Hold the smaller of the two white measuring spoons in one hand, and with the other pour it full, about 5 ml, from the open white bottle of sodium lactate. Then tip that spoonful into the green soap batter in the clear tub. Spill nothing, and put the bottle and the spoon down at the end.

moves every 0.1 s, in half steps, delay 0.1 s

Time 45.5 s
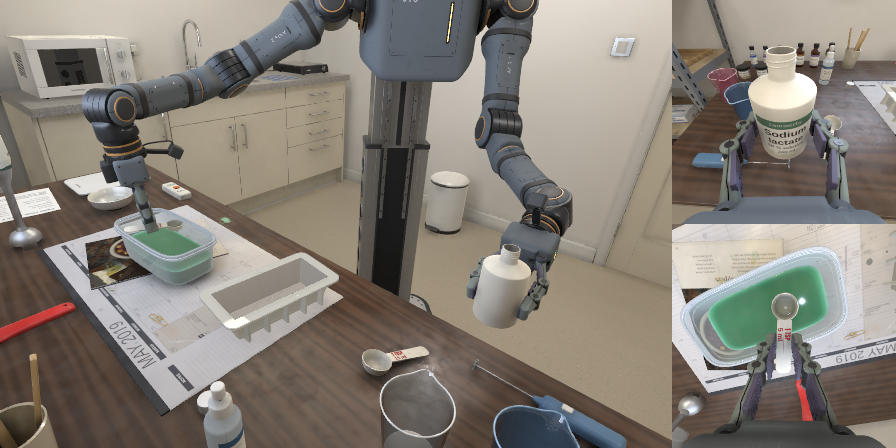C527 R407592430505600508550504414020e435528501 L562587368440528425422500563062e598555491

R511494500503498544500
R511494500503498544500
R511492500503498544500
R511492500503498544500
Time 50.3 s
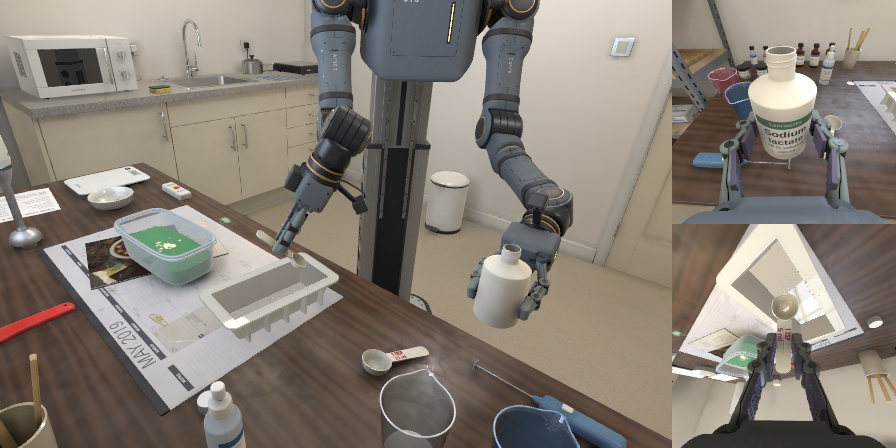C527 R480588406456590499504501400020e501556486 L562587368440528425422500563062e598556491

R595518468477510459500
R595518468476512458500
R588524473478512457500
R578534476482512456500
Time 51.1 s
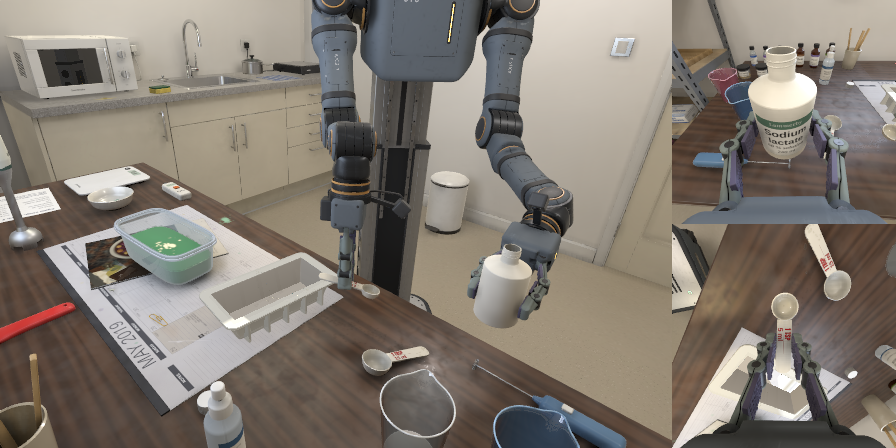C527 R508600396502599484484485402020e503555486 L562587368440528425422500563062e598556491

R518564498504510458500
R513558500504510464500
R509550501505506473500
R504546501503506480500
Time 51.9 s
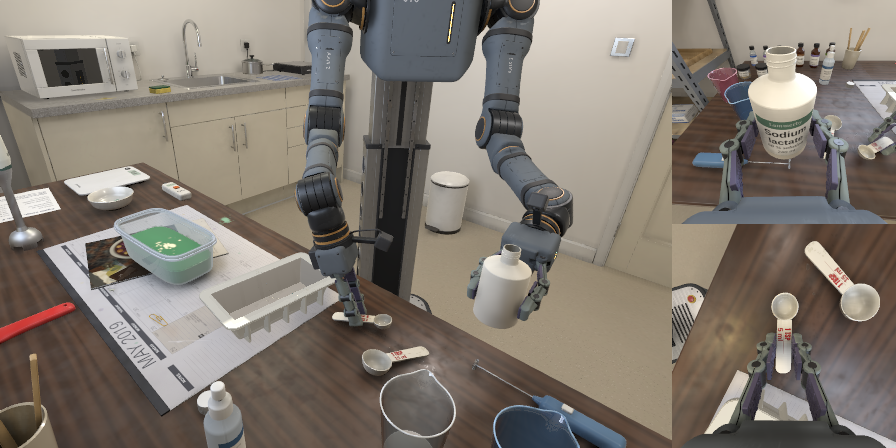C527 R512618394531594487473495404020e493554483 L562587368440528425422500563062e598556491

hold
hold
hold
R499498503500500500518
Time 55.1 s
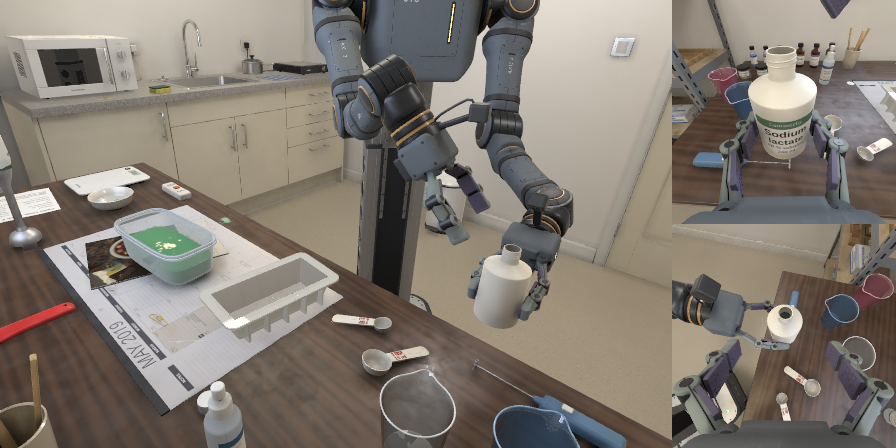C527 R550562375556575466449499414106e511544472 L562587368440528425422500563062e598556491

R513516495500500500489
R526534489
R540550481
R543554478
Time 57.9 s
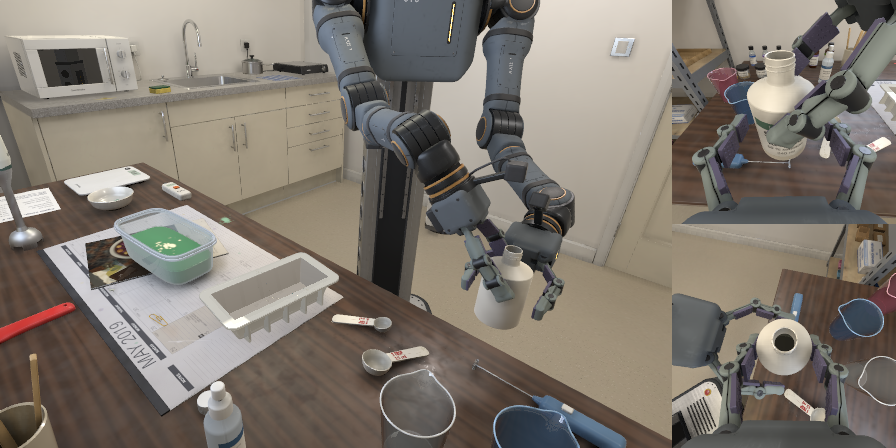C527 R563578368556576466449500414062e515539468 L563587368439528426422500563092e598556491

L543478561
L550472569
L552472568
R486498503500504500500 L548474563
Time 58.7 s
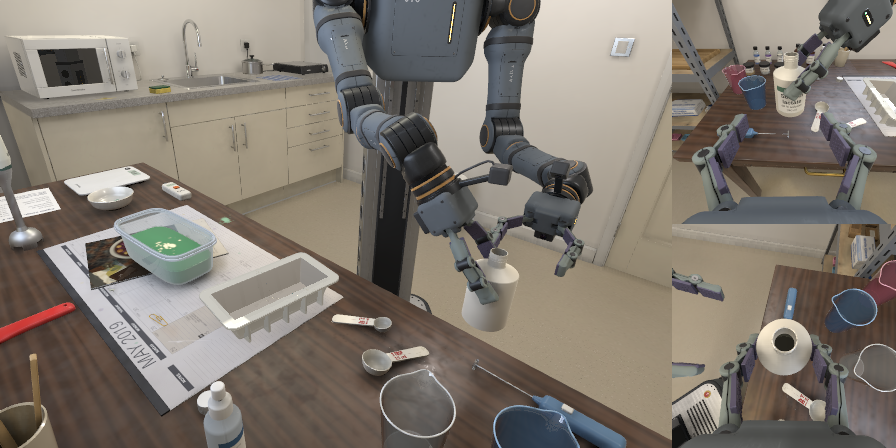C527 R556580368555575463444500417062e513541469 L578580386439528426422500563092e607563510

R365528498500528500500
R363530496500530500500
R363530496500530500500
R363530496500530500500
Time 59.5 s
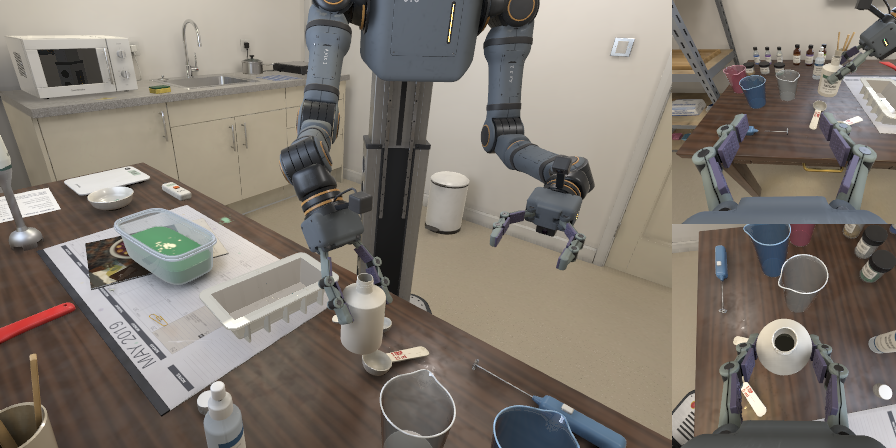C527 R510591366539575447419500441062e490551478 L579579389439528426423500563092e609563513

R406548500500520500500
R442558499501514502500
R473560501
R494552502
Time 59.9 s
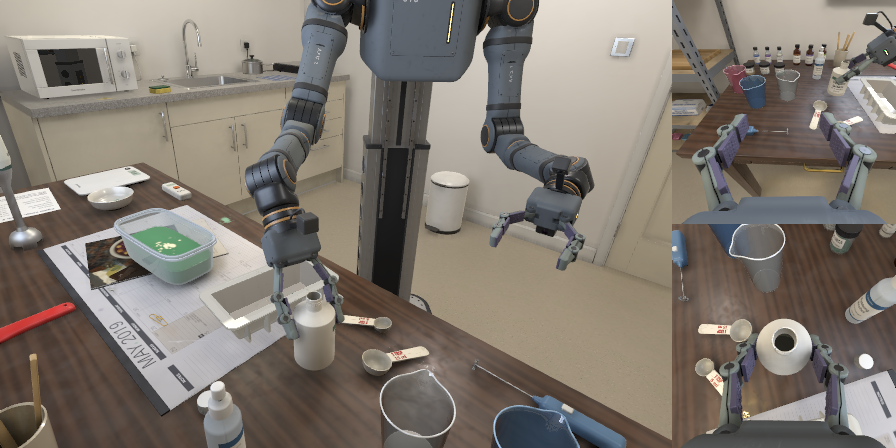C527 R494600366533575443413501450062e482550480 L579579388439528426423500563092e609563512

R501540504
R504528505
hold
R502506506500500500500
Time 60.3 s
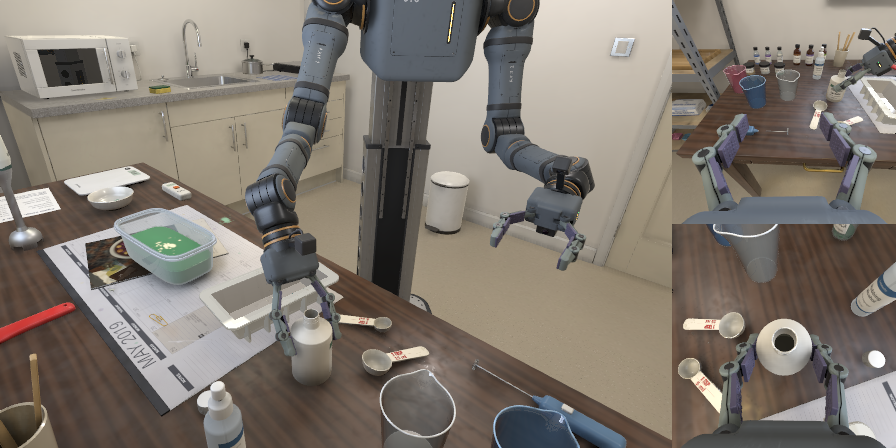C527 R494606365532575443413500451062e482550479 L579579389439528426423500563092e609563512

hold
R501506504
hold
hold
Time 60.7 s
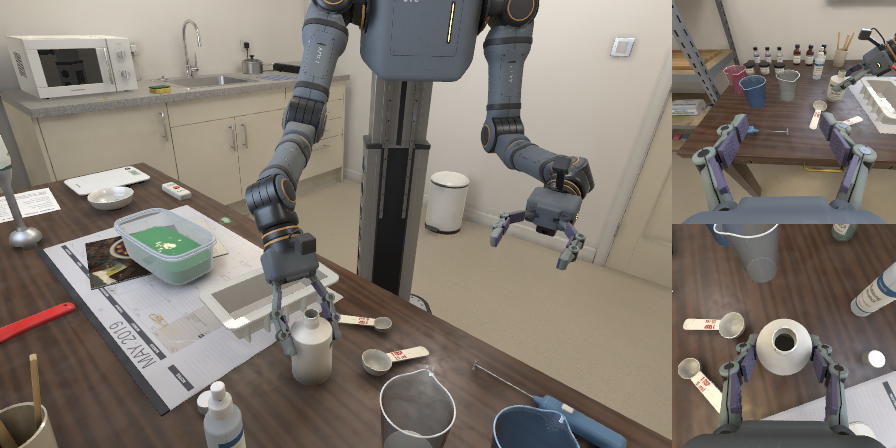C527 R494606366532575442413500451062e482550479 L579579389439528426423500563092e609563512

hold
L500500500
hold
hold
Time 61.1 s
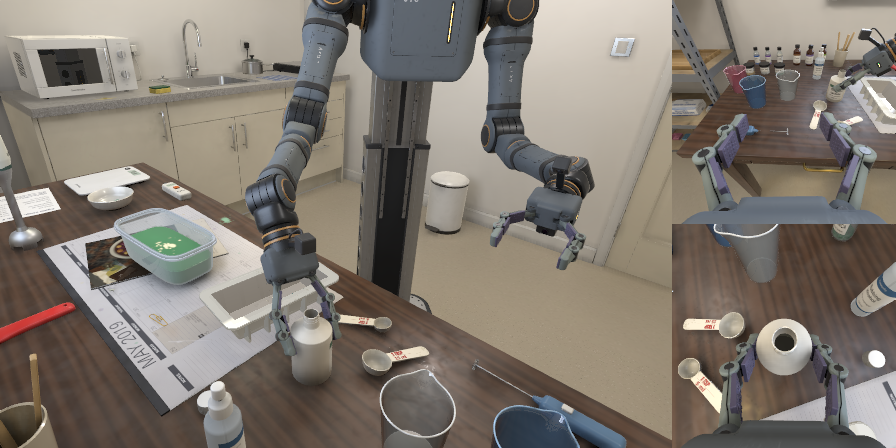C527 R494606366532575442413500451062e482550478 L579579389439528426423500563092e609563512

hold
R501498502500500500500
hold
hold
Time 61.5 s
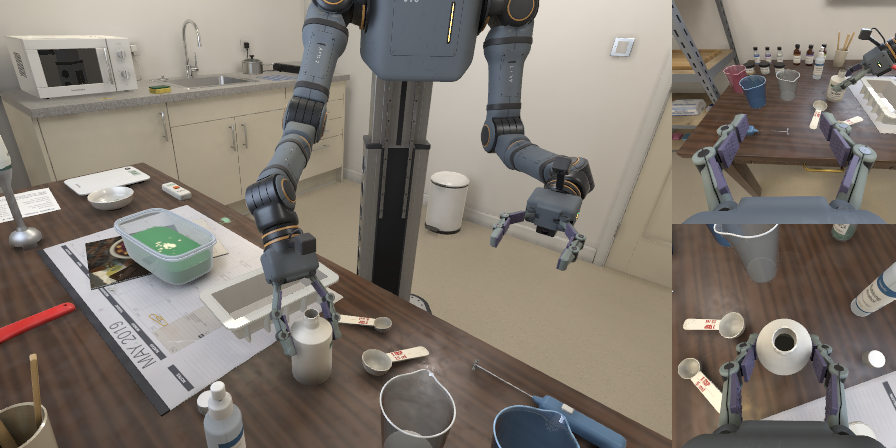C527 R494606366533575442413500451062e482550478 L579579388439528426423500563092e609563512

hold
hold
R501498502500500500528 L501498502
hold
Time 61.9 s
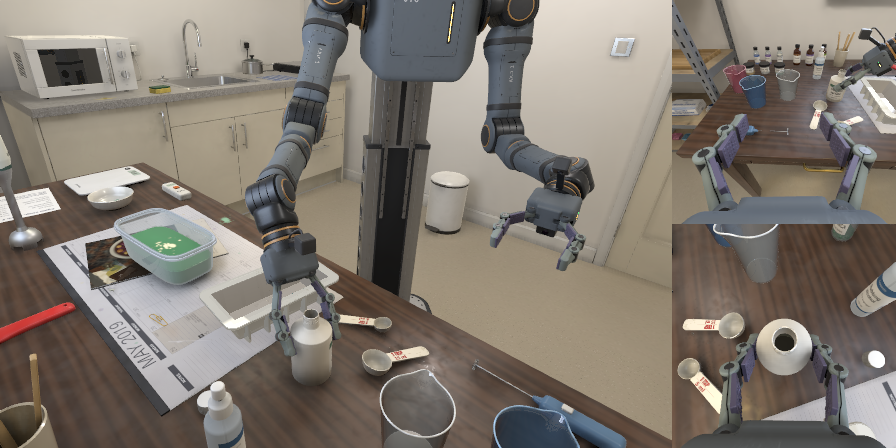C527 R494606365532575442413500451062e482550479 L579579388439528426423500563092e609563512

hold
hold
hold
hold
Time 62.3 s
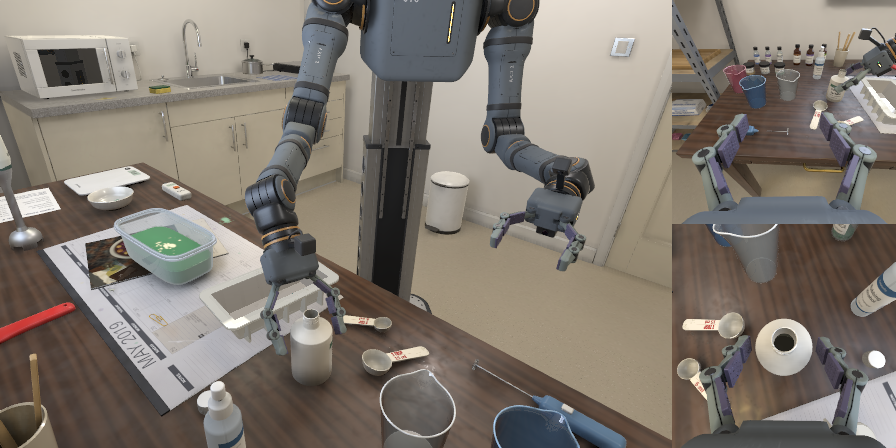C527 R494607365533575442413500451090e482550479 L579579388439528426423500563092e609563512

R498494507
R492480520
R484462533
R475436549
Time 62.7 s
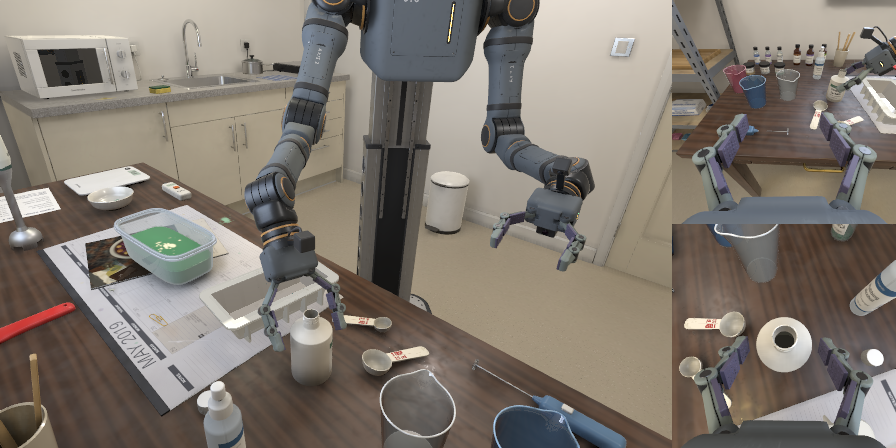C527 R493605367532575442413500451090e482550480 L579579388439528426423500563092e609563512

R470418558
R468408558
R471412555
R476422545
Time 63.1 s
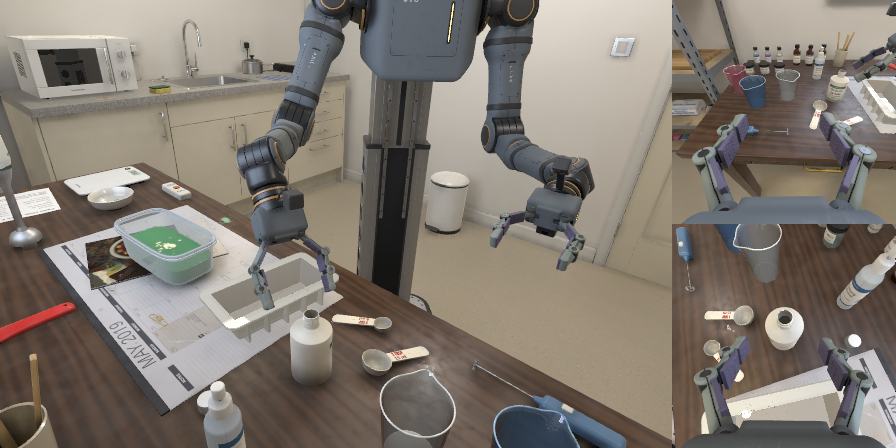C527 R488592376532575442413500452090e475554489 L579579388439528426423500563092e609563512

R480436539
R485450529
R489464523
hold
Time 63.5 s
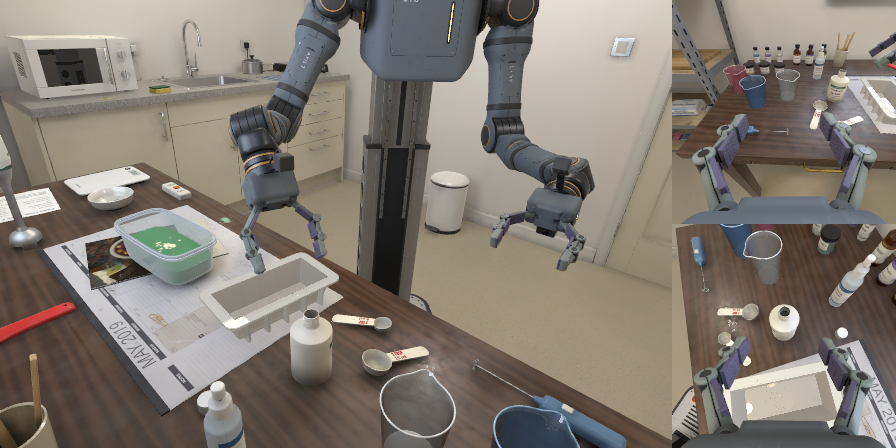C527 R485582382532575442413500451090e466553495 L579579388439528426423500563092e609563512

hold
hold
hold
hold
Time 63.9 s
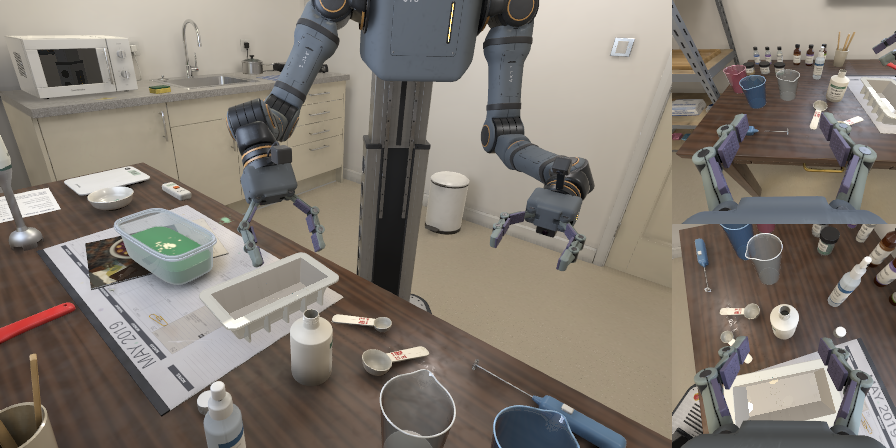C527 R484580383532575442413500451090e464553496 L579579388439528426423500563092e609563512

R501496502
hold
hold
hold
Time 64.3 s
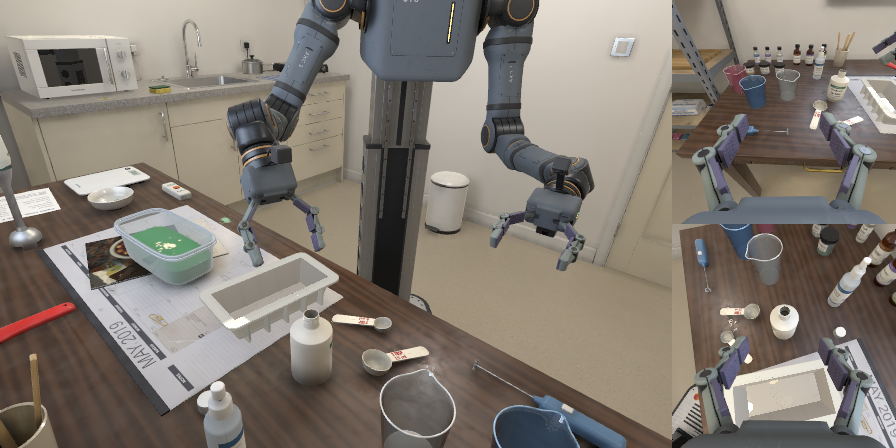C527 R484580383533575442413500451090e464553496 L579579388439528426423500563092e609563512

L501498502
hold
hold
hold
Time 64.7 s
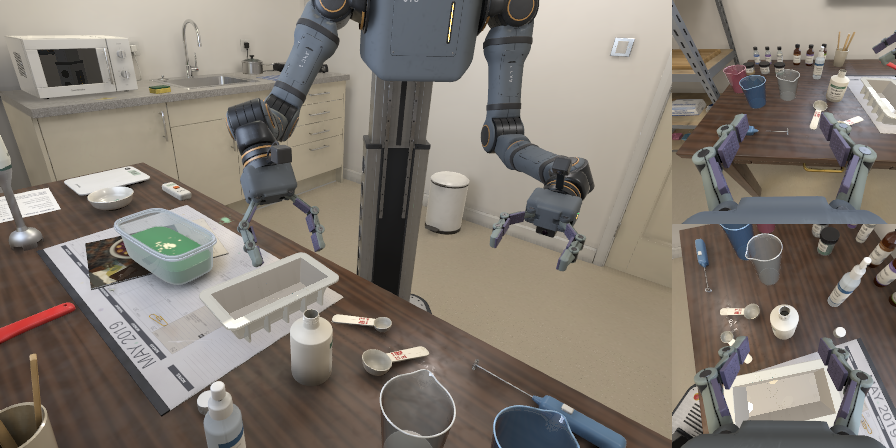C527 R484580383533575442413500451090e464553496 L579579388439528426423500563092e609563512

hold
hold
hold
hold
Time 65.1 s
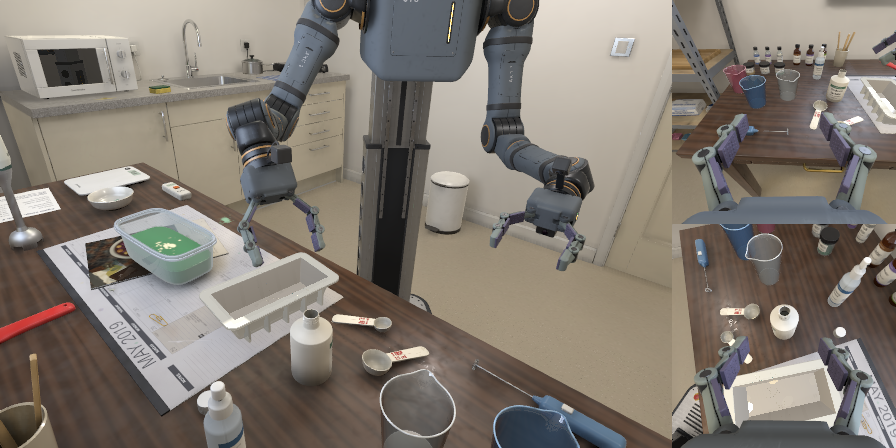C527 R484580383533575442413500451090e464553496 L579579388439528426423500563092e609563512

done
